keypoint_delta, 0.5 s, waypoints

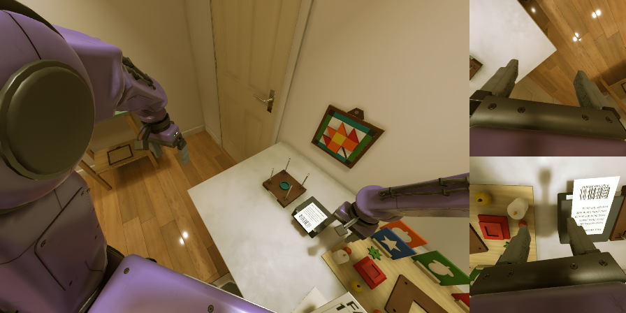R 364 578 181, 0 100 1, -63 -1 78, 62. L -210 385 354, 0 100 0, -95 0 30, 94. Base. Camera 714, 0 74 68, 100 0 0

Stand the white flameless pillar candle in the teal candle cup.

R526518439501500500501501499 L500500500500500500500500500 B500500500
